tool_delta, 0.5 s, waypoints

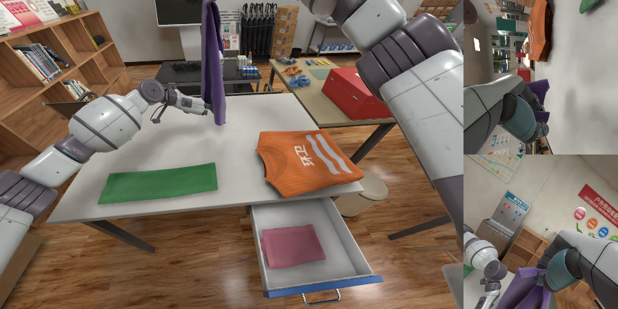R -77 33 640, -47 88 0, -88 -47 -1, 0, tips 22 49 153, 29 68 155, 6 64 154. L -138 422 657, 20 61 76, -97 1 25, 5, tips 22 -41 153, 30 -66 155, 6 -67 155. Base. Head -6 49. Camera 1349, 0 75 66, 100 0 0

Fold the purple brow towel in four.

R500500500t503528488i500482493m501492496 L500500500500500500495t500490499i500507498m500506500 B500500500 E500500
